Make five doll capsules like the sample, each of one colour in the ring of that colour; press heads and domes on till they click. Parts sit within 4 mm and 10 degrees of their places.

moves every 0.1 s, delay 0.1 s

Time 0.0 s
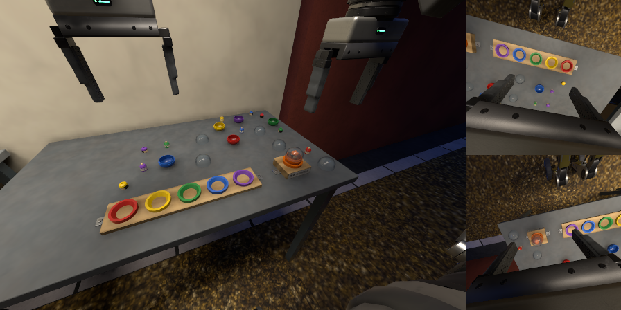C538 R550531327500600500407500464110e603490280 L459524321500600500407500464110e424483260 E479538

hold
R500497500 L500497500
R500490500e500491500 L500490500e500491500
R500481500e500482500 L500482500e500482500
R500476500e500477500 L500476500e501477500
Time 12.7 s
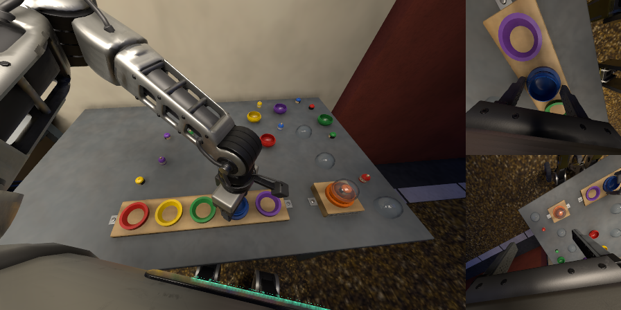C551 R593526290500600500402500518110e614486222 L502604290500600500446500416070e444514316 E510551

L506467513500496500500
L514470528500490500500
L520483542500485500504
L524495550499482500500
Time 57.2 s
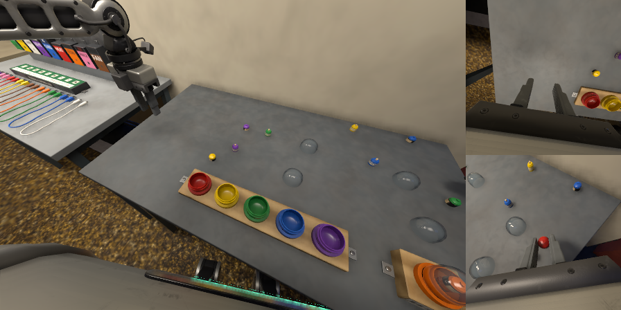C551 R658592301466576555584499554022e629534219 L438574352500600500589500454040e395510294 E510551

R486500464499481501500
R486500464499480501500
R487499464500480500500
R487500464500480500500
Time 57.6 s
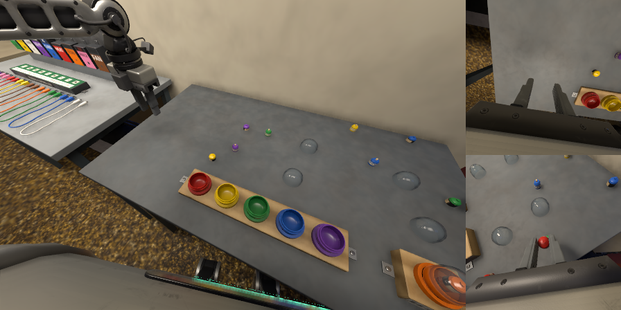C551 R653592288453577544568500573022e629533215 L438574352500600500589500454040e395510294 E510551

R487500463500481500500
R487500463499481500500
R488500463499480500500
R488500463500480500500e497499488 Le500499500
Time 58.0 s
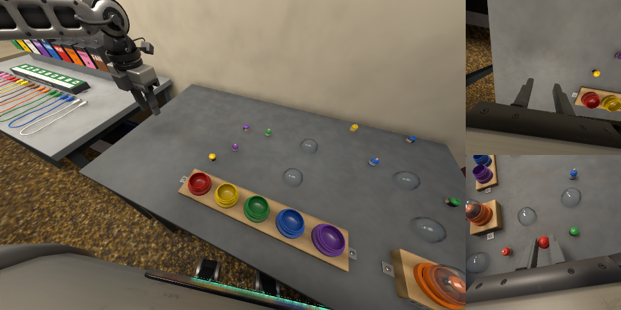C551 R647592270442577527542500591022e628530209 L438574352500600500589500454040e395510294 E510551

R488501463500481500500
R488502464500481500500
R489504464499481500500
R491505471499484500500
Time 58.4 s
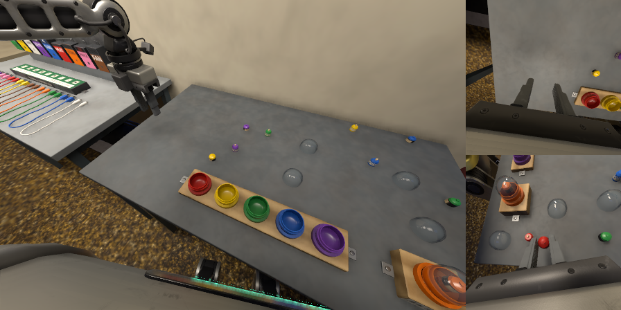C551 R643593257437577512518500598022e627529204 L438574352500600500589500454040e395510294 E510551

R494506479500489501500
R497504489500494501500
R499502496
hold
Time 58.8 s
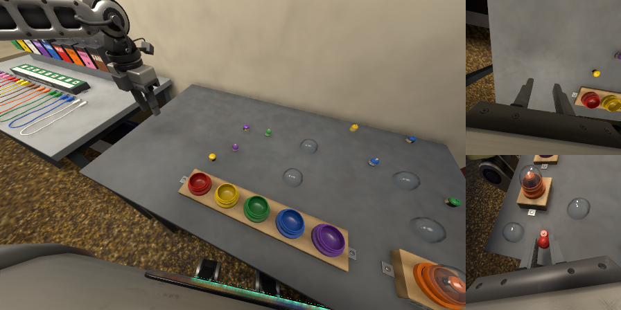C551 R640595249435576503504500600022e626528201 L438574352500600500589500454040e395510294 E510551

R500500500
R499500500
R490502501
R482505502
R483506501
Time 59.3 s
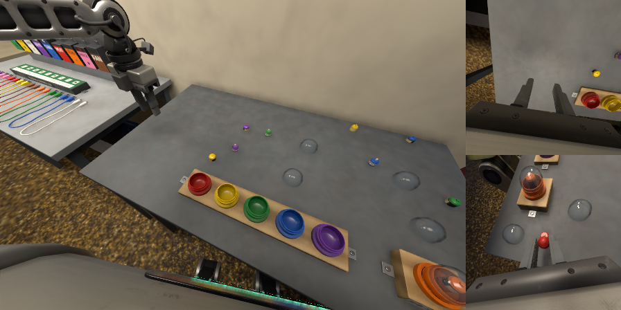C551 R638595249435576502504500600022e626528201 L438574352500600500589500454040e395510294 E510551

R489506500
R494507501
R498507501
R499508500
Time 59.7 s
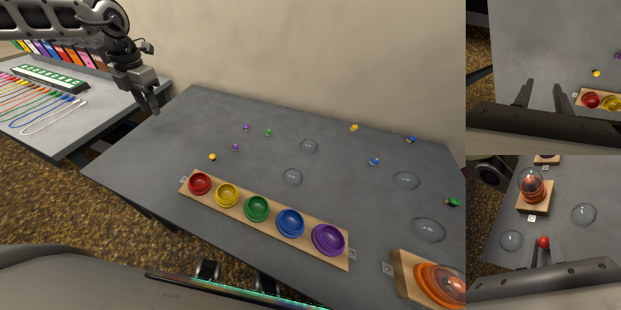C551 R633598249435576503504500600022e625527199 L438574352500600500589500454040e395510294 E510551

R500508500
R500509500
R500509500
R500507499500500499500
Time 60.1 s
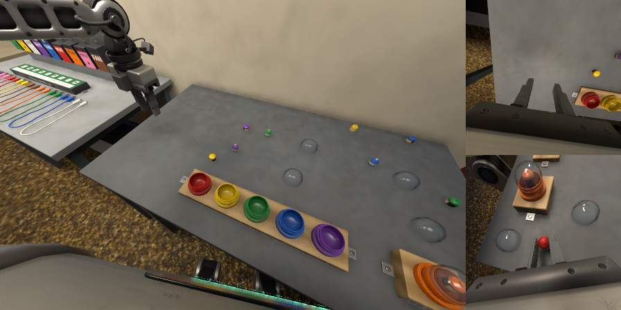C551 R634601250435576503504500600022e626528200 L438574352500600500589500454040e395510294 E510551

hold
hold
R498488501
R494471505499501499500
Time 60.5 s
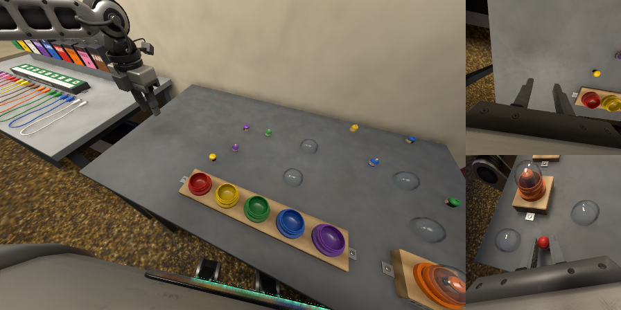C551 R634601249435576503504500600022e626528200 L438574352500600500589500454040e396510294 E510551

R482462514500503500500
R470466523500505500500e494498486
R462477530500506501500
R458487533500507501500
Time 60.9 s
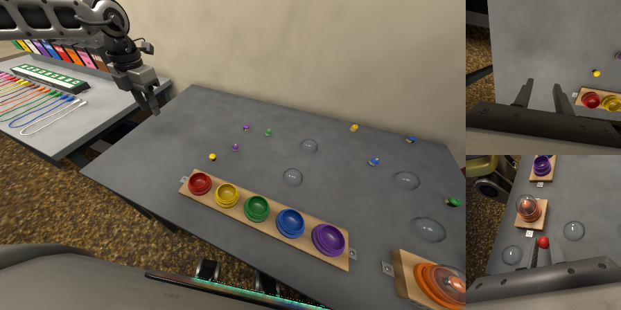C551 R624587257437577506509500600022e623525195 L438574352500600500589500454040e395510294 E510551

R455495533500507501500
R453498532500507500500
R453500531501508500500
R452500530501508500500
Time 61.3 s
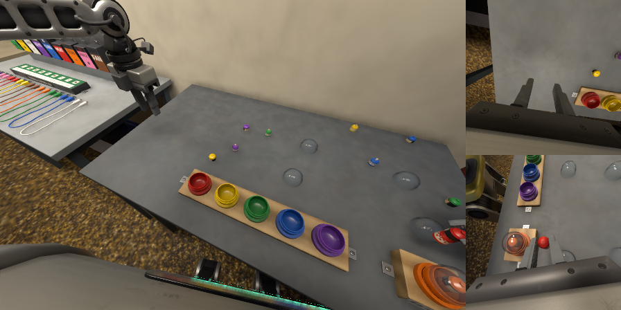C551 R605585270437577512519501598022e623526195 L438574352500600500589500454040e395510294 E510551

R452500529500508501500
R451500528500508501500
R450500526500508500500
R450499525501508500500
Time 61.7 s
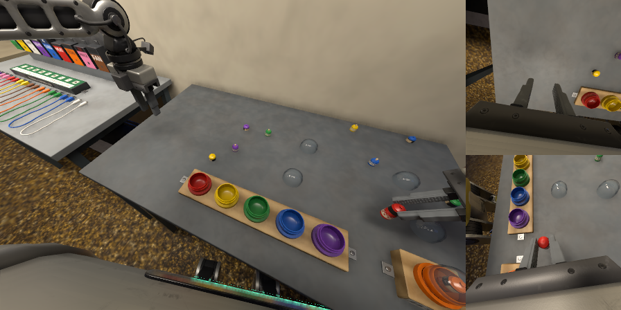C551 R581585284439577520532501595022e626527203 L438574352500600500589500454040e395510294 E510551

R449499523501508500500
R449500522500508500500
R448500520500508501500
R448499519500508501500
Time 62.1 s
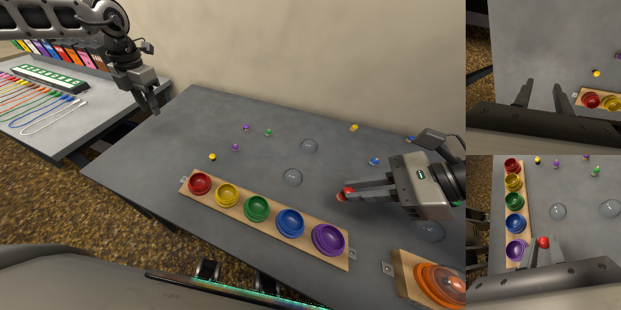C551 R560585293442577527542500591022e629533218 L438574352500600500589500454040e395510294 E510551

R447500517500508500500e500515552
R447500516500508500500
R447499514500508500500
R447500512500508500500
